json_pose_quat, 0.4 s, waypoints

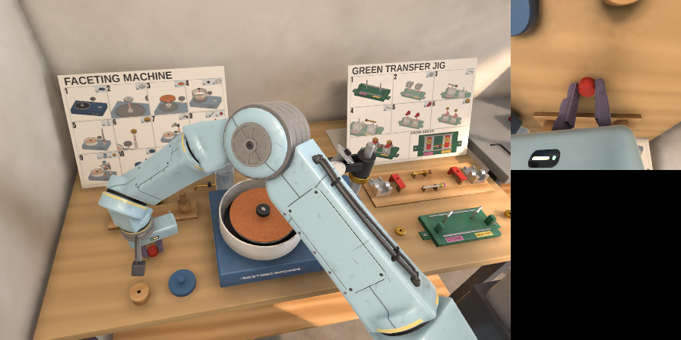R 489 -401 15, 0 1 -100, 97 26 0, 24. Base. Camera 344 29 690, -16 -69 -71, -98 19 4
{"arm": {"position": [0.489, -0.401, 0.015], "rotation": [0.003, -0.610, -0.793, -0.004], "gripper": 0.024}, "base": [0.000, 0.000, 0.000]}

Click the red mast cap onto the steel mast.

{"arm": {"position": [0.425, -0.402, 0.138], "rotation": [0.004, -0.651, -0.759, -0.003], "gripper": 0.015}}
